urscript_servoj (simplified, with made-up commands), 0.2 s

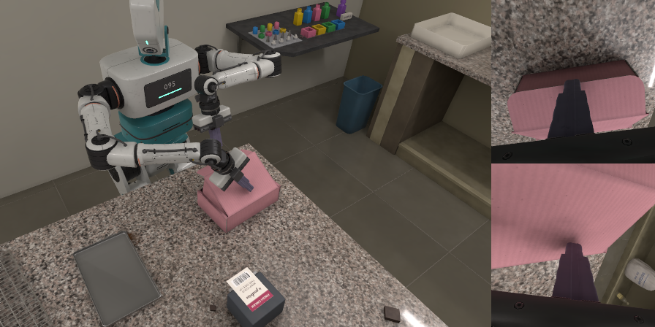R joints 94 27 -91 77 110 -62 49, 573 -2 117, 12 55 -83, 0 83 55, 0. L joints 104 17 -86 112 90 -93 90, 406 11 144, 28 -2 -96, 8 100 0, 0. Torso joints 331. Base. Camera 1174 -690 1044, -50 55 -67, 70 71 6
right: servoj([1.6486, 0.4672, -1.5807, 1.3483, 1.9244, -1.0808, 0.8509])
right: rq_move(255)
left: servoj([1.8221, 0.3040, -1.4972, 1.9489, 1.5672, -1.6243, 1.5658])
left: rq_move(255)
set_torso([0.331])
set_base([0.000, 0.000, 0.0000])

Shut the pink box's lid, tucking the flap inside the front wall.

right: servoj([1.6472, 0.4712, -1.5833, 1.3567, 1.9189, -1.0744, 0.8609])
left: servoj([1.8014, 0.3053, -1.5140, 1.9433, 1.5414, -1.6089, 1.5602])
